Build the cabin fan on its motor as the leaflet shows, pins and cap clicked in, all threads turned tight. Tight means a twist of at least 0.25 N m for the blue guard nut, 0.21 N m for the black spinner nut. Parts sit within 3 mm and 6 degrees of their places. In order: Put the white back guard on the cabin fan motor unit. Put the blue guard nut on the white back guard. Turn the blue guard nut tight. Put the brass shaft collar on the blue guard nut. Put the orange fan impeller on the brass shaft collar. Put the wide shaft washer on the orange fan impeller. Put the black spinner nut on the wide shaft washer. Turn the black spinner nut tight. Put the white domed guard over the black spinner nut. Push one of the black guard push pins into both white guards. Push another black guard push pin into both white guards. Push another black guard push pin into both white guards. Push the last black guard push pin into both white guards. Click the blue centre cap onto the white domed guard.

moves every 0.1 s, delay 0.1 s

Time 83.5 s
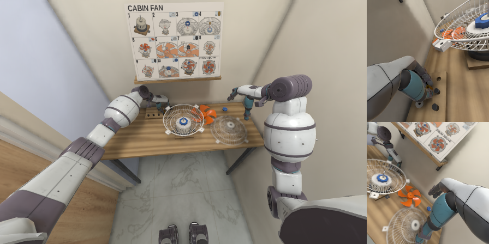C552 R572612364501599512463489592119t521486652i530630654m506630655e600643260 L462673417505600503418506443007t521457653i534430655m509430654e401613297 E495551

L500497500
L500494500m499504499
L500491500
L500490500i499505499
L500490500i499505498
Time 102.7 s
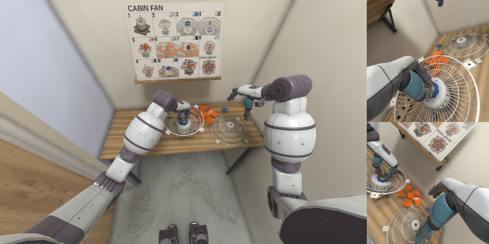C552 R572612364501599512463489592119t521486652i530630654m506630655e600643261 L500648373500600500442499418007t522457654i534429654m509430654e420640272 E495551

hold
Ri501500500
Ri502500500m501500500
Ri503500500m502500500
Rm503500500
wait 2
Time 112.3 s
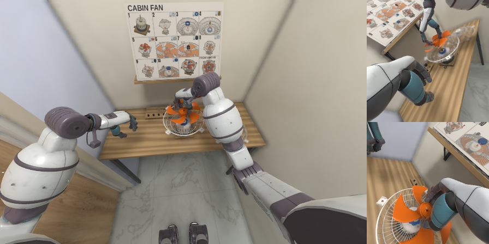C552 R500627374501600502432499573050t521522653i533592654m509592655e571641284 L430626335498599513442510419030t521467654i534417655m509417654e369629221 E495551

hold
hold
hold
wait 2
R500505499
R500510499499500499500
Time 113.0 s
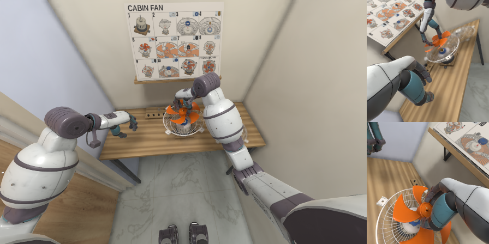C552 R500628374500600502432499573050t521522653i533592654m509592655e572641283 L430626335498599513442510419030t521467654i534417655m509417654e369629221 E495551

R500511499
R500509499
R500509499
R500508500t502515498i500494499m499492498
R500505500
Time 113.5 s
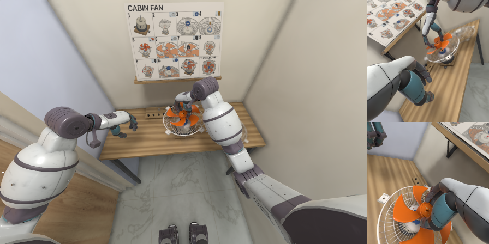C552 R500633373501600501432500573050t522522653i534592654m509592655e572642281 L430626335498599513442510419030t521467654i534417655m509417654e369629221 E495551

hold
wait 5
R500501500
R500501501499499499500
R500502502
R500502503
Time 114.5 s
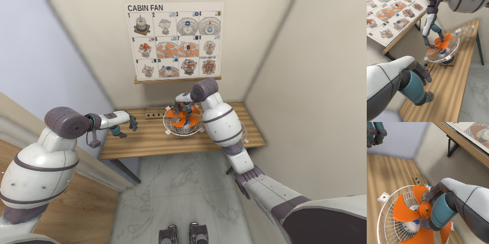C552 R500634374502600500431502573050t522522653i534592654m509592655e572642282 L430626335498599513442510419030t521467654i534417655m509417654e369629221 E495551

R499502500
R498501497
R500501497
R502500498
R503501500
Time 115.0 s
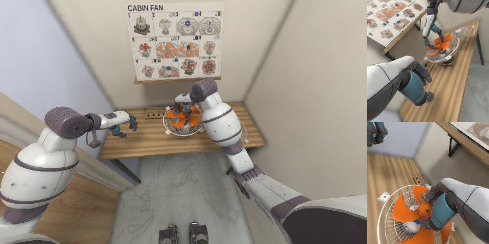C552 R500634373502600500431501573050t522522653i534592654m509592655e573642281 L430626335498599513442510419030t521467654i534417655m509417654e369629221 E495551

R502501502
R500501502t500514498
R498501501
R498501500
R499501498
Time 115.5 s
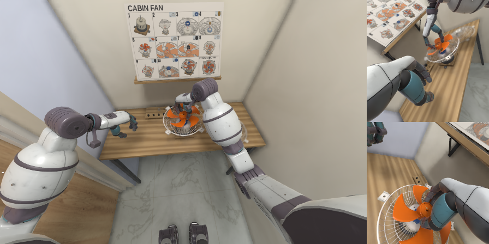C552 R500635374502600500431502573050t522522653i534592654m509592655e572642281 L430626335498599513442510419030t521467654i534417655m509417654e368629221 E495551

R501500498
R502500500
R501500501
R500500501
R500502501
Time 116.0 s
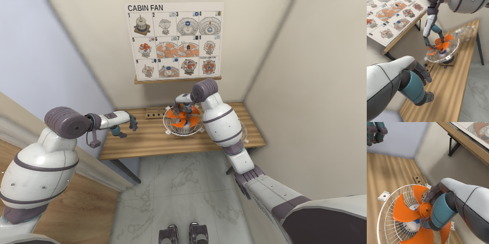C552 R500635373502600500431501573050t522522653i534592654m509592655e573642281 L430626335498599513442510419030t521467654i534417655m509417654e369629221 E495551

R500503500
hold
hold
hold
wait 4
R500506500
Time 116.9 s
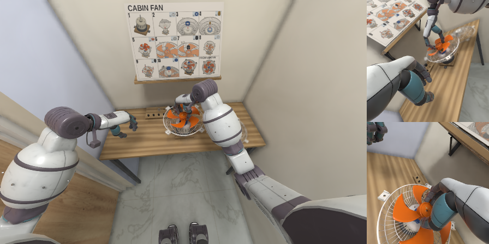C552 R500636374502600500431501573050t522522653i534592654m509592655e573643280 L430626335498599513442510419030t521467654i534417655m509417654e369629221 E495551

R500512500
R500512500
R500508500
R500505500
hold
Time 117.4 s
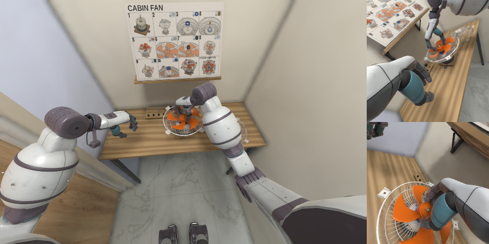C552 R500640374502600500431502573050t522522653i534592654m509592655e573644278 L430626335498599513442510419030t521467654i534417655m509417654e369629221 E495551

Rt499515498
hold
hold
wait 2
Lt500502500i500498501m500501500
Lt500511502i498486503m499509495
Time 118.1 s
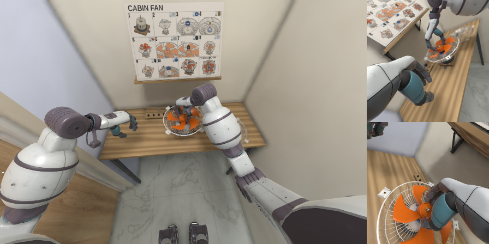C552 R500640374502600500431502573050t521522653i534592654m509592655e573644278 L430626335498599513442510419030t521467654i534417655m509417654e369629221 E495551

Lt500526502i495474503m498523473
Lt500539499i490463498m499525454
Lt501532498i493469496m501515451
Lt500523496i492480495m501506467
Li496492497m501501486
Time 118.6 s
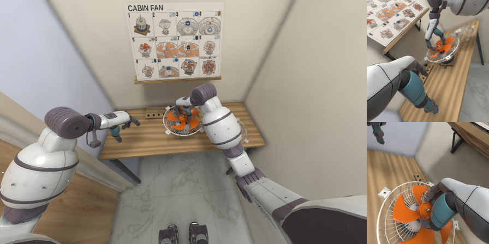C552 R500640374502600500431502573050t521522653i534592654m509592655e573644278 L430626335498599513442510419078t522507654i525375654m508444603e369629221 E495551

Lm500502494
hold
Rt500507499i499497500m500496499 L501503506500501501500t500495501i499502500
Rt501500500i500499500m500499500 L504507515500502501500t500492501i499504500
Rt500499500i500501500m500501500 L506513528500503500500t500489501i500506500
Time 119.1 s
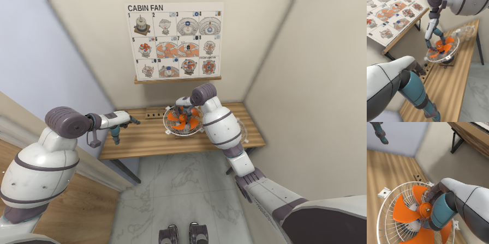C552 R500640374502600500431502573050t521522653i534592654m509593655e573644278 L431627336498599513441509420078t521511653i521379655m508446593e369629224 E495551

L508518539500505500500t500489500i500506499e512506530
R500501500500501500500t500499500i500501500m500501500 L510521546500506501500t500489500i500505498e516506536
Ri500502500m500501500 L511522549501507501500t500489500i500506499e517505538
R500494500500500500500t500496500i500505500m500505500 L511523550501507501500t500490500i500508500e517504538
R500483500 L511524549501507501500t500490497i500510497e518503538
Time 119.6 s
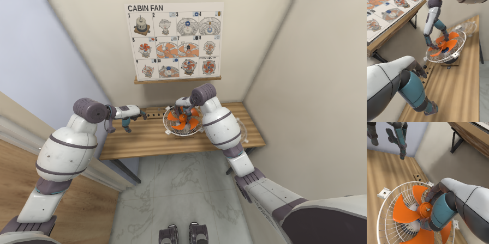C552 R500640373503600500432502573056t521519654i534595654m509595655e573644278 L436639361498599513432508427054t521492653i521391655m508446593e377632243 E495551

R507474497501500500500t500498500 L511522550501507501500t501489490i501511491e520500538
R520474491501501501500 L511523550501507500500t502489483i502510485
R534479485502502501500t500501500 L511523550502506500500t502492483i503509484
R544486479502503501500e527505479 L511523549502506501500t501493489i502508489
R549492476502503501500e531506472 L511522550501507501500t501493496i502509496
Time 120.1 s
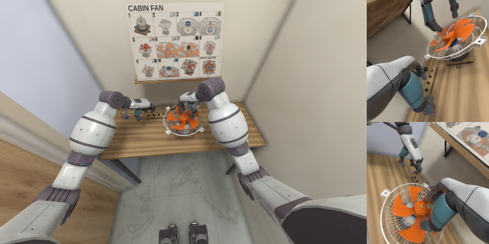C552 R510629369502600503433499575061t521517653i534598654m509599655e582643276 L441651386499599513424508436030t524477635i524407638m508446593e388630265 E495551

R551495476502502501500e534504467 L511523550501507501500t500495499i500503499
R551497476502502501500e535502465 L511523550501506501500t500499500i500504500
R551499475501503501500e534501463 L511523550502506501500i500503500
R551500475501503500500e533500461 L511523548502506501500t500499500
R551499476502503500500e531497459 L510522545502506502500t500496500
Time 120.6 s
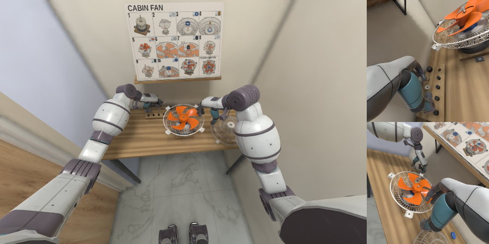C552 R540626354500600508438494578061t521518653i534598654m509599655e600644255 L448664415499599514415507447021t524472633i525415635m508446593e403622288 E495551

R551499476502503500500e529496457 L507521533501504501500t500499499i500502499
R551500475501502500500e526495456 L504523515t501497499i501503499m500500497
R549499475501502501500e522495457 L500519503501500501500t500498500i500499500m501500500
R546498476502503500500e518495459 Lt500499500i500501500
R538499480e513495465 Lt500499500i500498500m500500502
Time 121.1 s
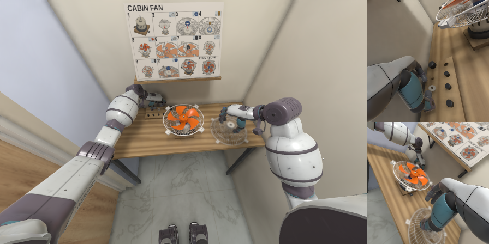C552 R567625341499599513442489581061t521518653i534598654m509599655e613642231 L450674424498599514413506450017t524468633i526417635m509446592e410618296 E495551

R529500486501502500500 Li500499500
R518500493
hold
R501500500 L500501500
hold
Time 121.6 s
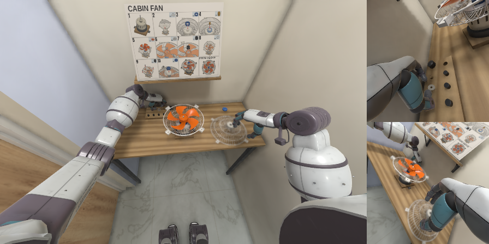C552 R576625337499599514443488581061t521518653i534598654m509599655e615641223 L450674424498599515413506450016t524468633i526416635m508446593e410619296 E495551

hold
hold
hold
hold
L500506500500500499500
